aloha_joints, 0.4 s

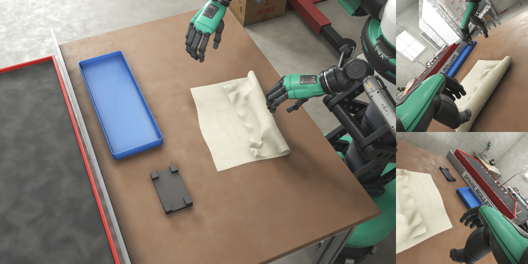R joints 81 66 -53 110 80 -66 10, 565 -221 106, 8 5 -100, 85 51 10, 61, tips 15 9 124, 21 85 125, 4 85 125, -12 85 122, -27 87 109. L joints 81 50 -64 139 44 -74 50, 458 29 89, 27 -10 -96, -79 54 -28, 31, tips 15 -24 124, 21 -70 126, 4 -71 126, -13 -71 122, -27 -72 109. Torso joints 166. Base. Camera 943 646 948, -23 -57 -79, -93 37 0
[1.413, 0.875, -1.120, 2.419, 0.764, -1.287, 0.869, 0.33, 0.015, -0.024, 0.124, 0.021, -0.070, 0.126, 0.004, -0.071, 0.126, -0.013, -0.071, 0.122, -0.027, -0.072, 0.109, 1.411, 1.150, -0.926, 1.919, 1.395, -1.160, 0.173, 0.63, 0.015, 0.009, 0.124, 0.021, 0.085, 0.125, 0.004, 0.085, 0.125, -0.012, 0.085, 0.122, -0.027, 0.087, 0.109, 0.166, 0.000, 0.000, 0.000]

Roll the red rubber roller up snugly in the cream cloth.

[1.412, 0.666, -1.246, 2.465, 0.397, -1.617, 1.221, 0.33, 0.015, -0.024, 0.124, 0.021, -0.070, 0.125, 0.004, -0.071, 0.126, -0.013, -0.070, 0.122, -0.027, -0.073, 0.109, 1.424, 1.150, -0.943, 1.931, 1.175, -1.208, 0.486, 0.73, 0.015, 0.004, 0.124, 0.021, 0.090, 0.125, 0.004, 0.090, 0.125, -0.012, 0.090, 0.122, -0.027, 0.090, 0.109, 0.166, 0.000, 0.000, 0.000]
